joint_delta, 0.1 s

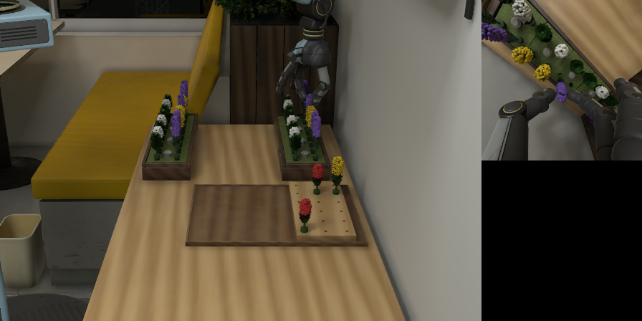R joints 21 73 22 59 -25 52 -99, 912 -154 174, 1 3 -100, -19 98 3, 20, tips 0 -23 176, 30 102 173, 0 21 178, -30 102 173. Torso joints 749. Base. Camera -223 -1707 780, 46 80 -39, 87 -50 0

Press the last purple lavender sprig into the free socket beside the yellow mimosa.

R499508499496499497499485t500506498i500498501m500489497r500496502 B500500500
